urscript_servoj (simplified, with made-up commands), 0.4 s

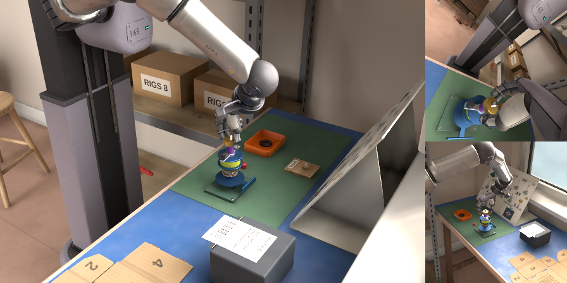R joints 116 15 26 80 -10 -71 -137, 447 -82 131, 1 0 -100, -87 49 -1, 37, tips 13 14 104, 20 64 105, 5 64 106, -8 34 55. Torso joints 744. Base. Camera 932 -831 652, -50 70 -51, 82 57 -1
servoj([2.0223, 0.2613, 0.4606, 1.4006, -0.1668, -1.2352, -2.3952])
rq_move(137)
set_thumb([0.013, 0.014, 0.104])
set_index([0.020, 0.064, 0.105])
set_middle([0.005, 0.064, 0.106])
set_ring([-0.008, 0.034, 0.055])
set_torso([0.744])
set_base([0.000, 0.000, 0.0000])

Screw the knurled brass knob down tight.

servoj([1.9847, 0.0665, 0.5159, 1.3226, -0.5087, -1.4746, -2.9122])
rq_move(179)
set_thumb([0.013, 0.022, 0.105])
set_index([0.020, 0.057, 0.105])
set_middle([0.005, 0.056, 0.105])
